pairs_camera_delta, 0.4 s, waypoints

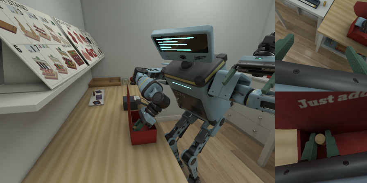R -17 201 638, -64 75 14, -22 -35 91, 18. L 377 -22 438, -64 76 -8, -43 -27 86, 110. Base. Camera 478, -1 -93 -35

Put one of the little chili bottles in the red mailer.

R: position x=+0 y=+13 z=+5 rotation rx=+0.0 ry=+0.0 rz=-0.1 grip=+12 | L: position x=+0 y=+0 z=+0 | base forward=+0 left=+0 turn_left=+0.0
